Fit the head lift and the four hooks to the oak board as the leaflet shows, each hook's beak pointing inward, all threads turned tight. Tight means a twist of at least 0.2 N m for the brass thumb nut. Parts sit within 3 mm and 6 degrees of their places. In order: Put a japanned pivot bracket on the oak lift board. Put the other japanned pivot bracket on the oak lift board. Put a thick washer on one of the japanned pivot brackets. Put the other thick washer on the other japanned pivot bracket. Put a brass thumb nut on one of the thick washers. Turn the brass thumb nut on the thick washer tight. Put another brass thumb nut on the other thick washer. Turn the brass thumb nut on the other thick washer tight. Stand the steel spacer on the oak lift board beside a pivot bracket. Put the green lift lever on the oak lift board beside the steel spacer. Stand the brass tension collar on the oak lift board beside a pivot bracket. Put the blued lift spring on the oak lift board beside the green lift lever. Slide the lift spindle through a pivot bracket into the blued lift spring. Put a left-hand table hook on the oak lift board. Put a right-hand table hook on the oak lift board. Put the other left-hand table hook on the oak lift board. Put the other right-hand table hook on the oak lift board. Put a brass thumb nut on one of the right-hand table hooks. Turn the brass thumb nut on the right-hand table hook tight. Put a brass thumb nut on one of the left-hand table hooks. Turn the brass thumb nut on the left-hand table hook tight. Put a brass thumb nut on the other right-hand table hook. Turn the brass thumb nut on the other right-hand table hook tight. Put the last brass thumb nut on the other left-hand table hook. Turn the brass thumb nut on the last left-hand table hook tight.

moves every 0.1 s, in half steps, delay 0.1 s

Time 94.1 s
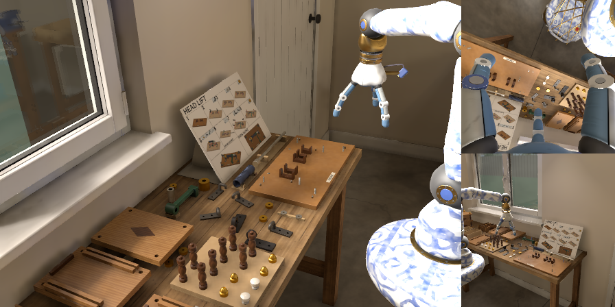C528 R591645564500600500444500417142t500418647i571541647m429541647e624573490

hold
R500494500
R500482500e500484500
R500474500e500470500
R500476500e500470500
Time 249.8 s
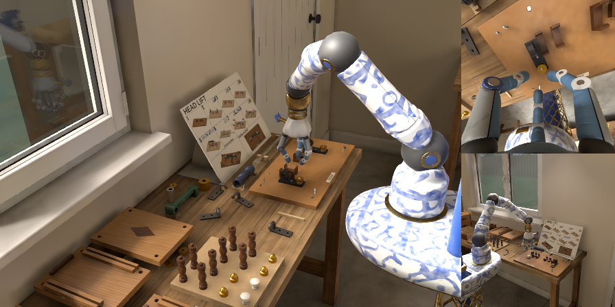C528 R545697596500600500599500514035t500475647i522513647m478513647e561589530

B538509500
B539509500
B537508500
B533507500
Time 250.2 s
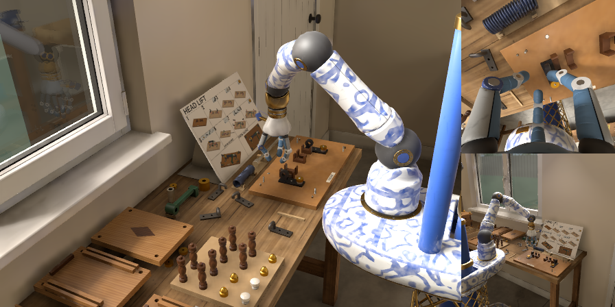C528 R529697600500600500599500514035t500475647i522513647m478513647e544589534

B527507500
B520505500
B511503500
hold
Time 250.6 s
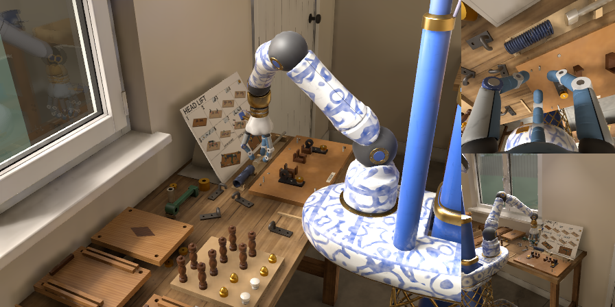C528 R517697603500600500599500514035t500475647i522513647m478513647e532589537

hold
R493498498500490500500 B500500500
R481500495501476502500
R464500491501456502500
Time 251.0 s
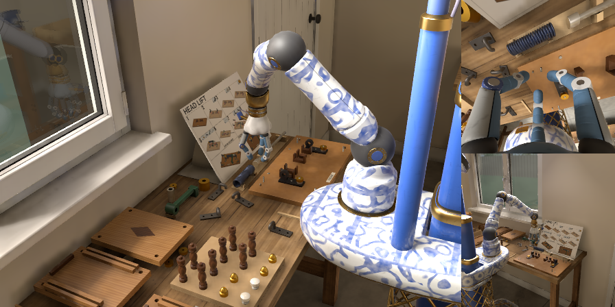C528 R515697603500600500599500517035t500475647i522513647m478513647e531589537

R450498487503438503500
R440498485503424503500
R433498483504416505500
R431500482505414503500
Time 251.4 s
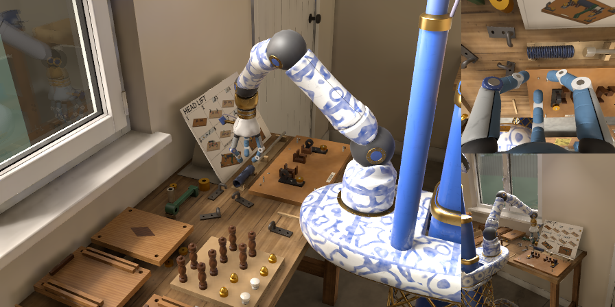C528 R505697600498600501582501558035t500475647i522513647m478513647e532589538

R429500484505412503500
R428498482505412503500
R431498482507412502500
R431498483507412502500
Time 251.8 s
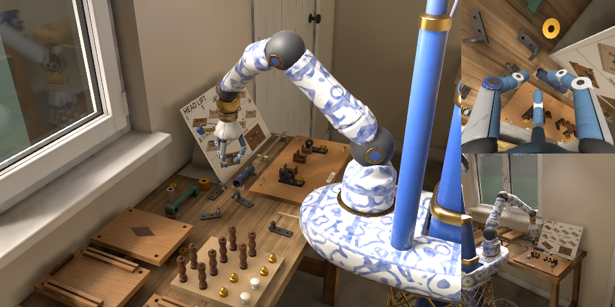C528 R489697596495600502527499596035t500475647i522513647m478513647e531589539

R429498481507412502500
R431500482508414501500e484516506
R431500482510412502500e481520505
R429500481510412502500
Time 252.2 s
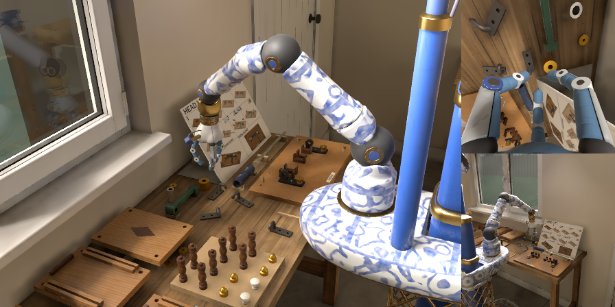C528 R473697592493600504461494592035t500475647i522513647m478513647e528593541

R431500482511412501500
R431500482511412501500
R431504482510414499500
R435518484512420498500
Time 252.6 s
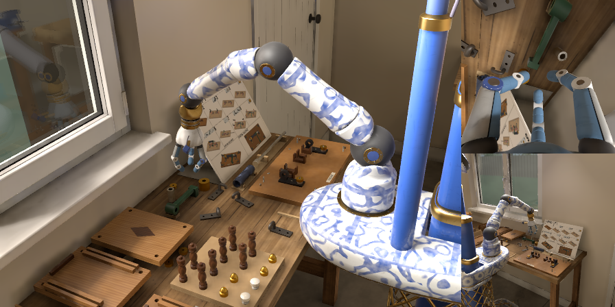C528 R457697588490599506412488546035t500475647i522513647m478513647e524598544

R442536486510428499500
R456550488508446501500
R471554493507464502500
R485542497504480502500
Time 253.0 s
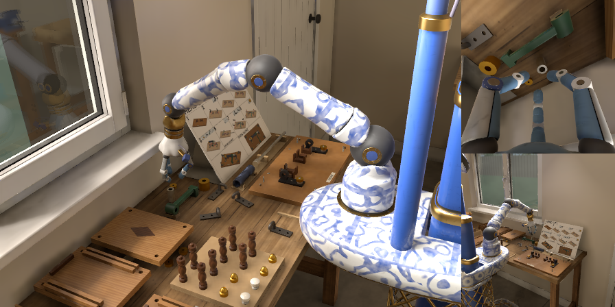C528 R445704585488599507401488494035t500475647i522513647m478513647e518607547

R496524498
R500510500500498500500
hold
hold
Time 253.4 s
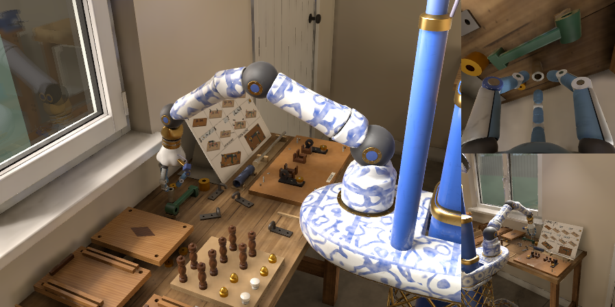C528 R443711585487599507402488484035t500475647i522513647m478513647e516611548

hold
R500506500
R499514498
R497526500
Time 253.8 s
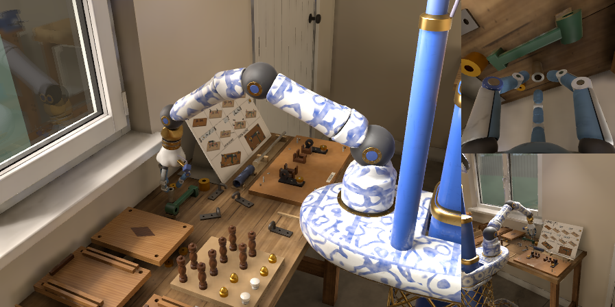C528 R443712585487599507402488484035t500475647i522513647m478513647e516612548

R498532501
R498528501
R500520500
R500510500
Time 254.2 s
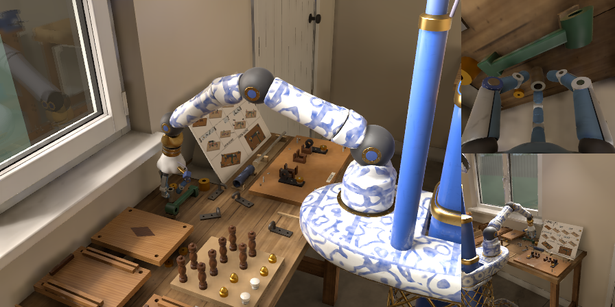C528 R442718585487599507402488484035t500475647i522513647m478513647e514615549

hold
hold
Rt500506500i494497500m505497500
Rt500511500i490495500m509494500
Rt500504499i494497498m505497498
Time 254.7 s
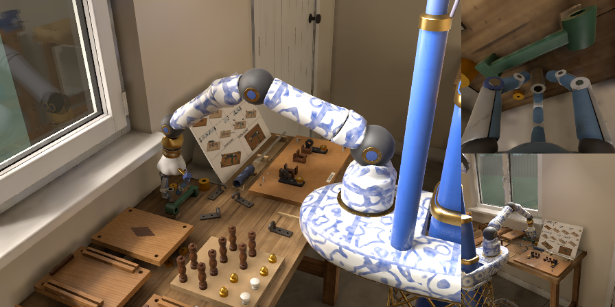C528 R442719585487599507402488484032t500476647i521512647m479512647e514616549

Rt500501499i498499499m502499499
Rt500504498i496497498m504498498
Rt500508498i492495497m508495497
Rt500510496i488493494m512493494
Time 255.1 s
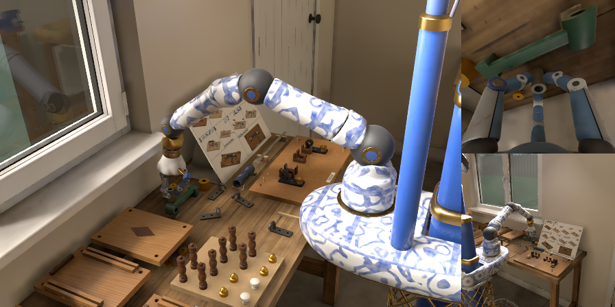C528 R442719585487599507402488484021t500482646i516509647m484509646e514616549

Ri488493494m512493494
Rt500509496
hold
hold
R502490499
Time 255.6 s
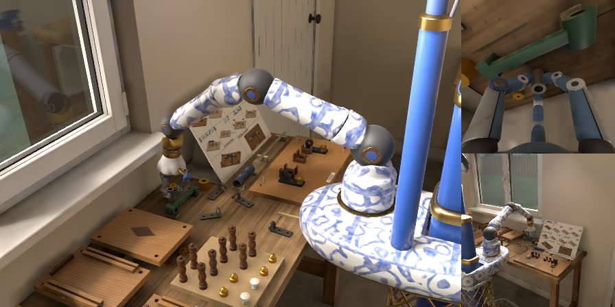C528 R442719585487599507402488484019t500483646i515509646m485509646e514616549

R502478499
R504458502
R511440504
R529428507500502500500
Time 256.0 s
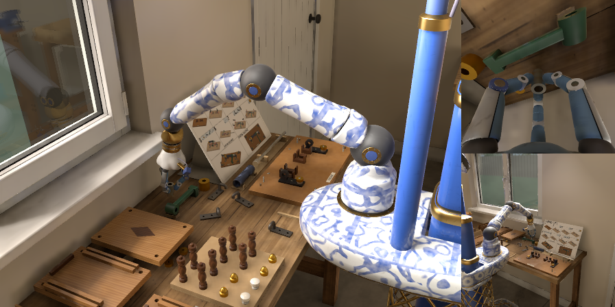C528 R443712585487599507402488484019t500483646i515509646m485509646e515613549

R549426511500504500500
R576440520500504500500
R598460527499504498500
R615478529499504498500
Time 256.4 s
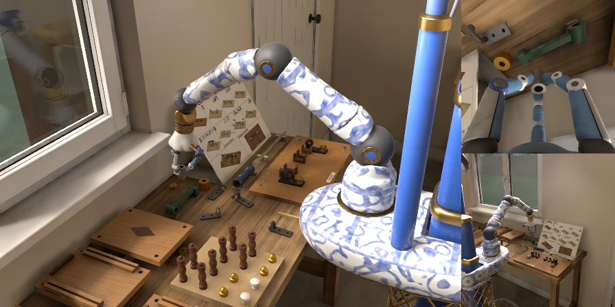C528 R456699588486599507402487487019t500483646i515509646m485509646e525599548

R624494532499506498500i488494494e562444500
R626500532500506497500e559452502
R628500531500506497500e563458507
R629500533499506498500
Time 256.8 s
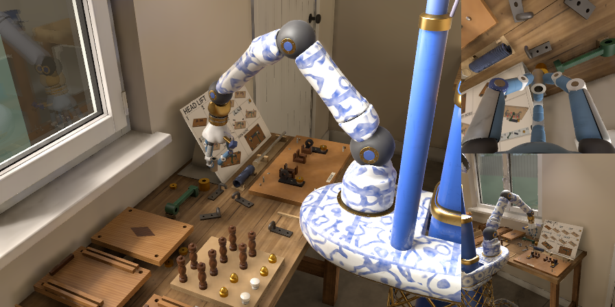C528 R483697595487599508401487491019t500483646i515509646m485509646e539586549

R629500533499506498500
R626500532500506497500
R626500532500506497500
R628500534500506497500
